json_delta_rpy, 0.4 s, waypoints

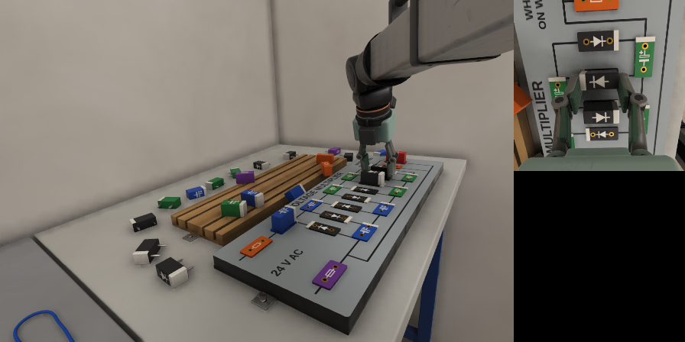R 475 -664 45, 0 -34 -94, -100 1 0, 45. Base. Camera 279 -12 256, 63 -72 -30, -77 -63 -9

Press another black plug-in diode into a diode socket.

{"arm": {"position": {"x": -0.1, "y": -0.2, "z": 1.0}, "grip": 0.57}}
